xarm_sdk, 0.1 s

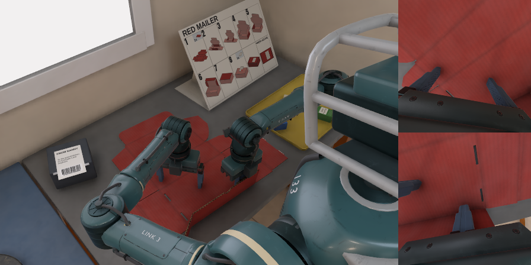R 357 -57 26, 2 -1 -100, 1 -100 1, 0. L 477 67 15, 0 0 -100, -77 -64 0, 108. Base. Camera -74 416 836, 57 -44 -69, -61 -79 -1
right.set_servo_cartesian([357.5, -56.7, 25.8, 179.7, -1.1, 0.4])
right.set_gripper_position(0)
left.set_servo_cartesian([477.3, 66.8, 14.8, -180.0, -0.4, -50.6])
left.set_gripper_position(833)
base.move(0.0, 0.0, 0.0)

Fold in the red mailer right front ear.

right.set_servo_cartesian([374.5, -68.6, 32.3, 180.1, -0.4, 0.5])
left.set_servo_cartesian([475.3, 68.1, -5.2, -179.3, 0.2, -50.9])
left.set_gripper_position(838)
base.move(-0.1, 0.1, 0.0)
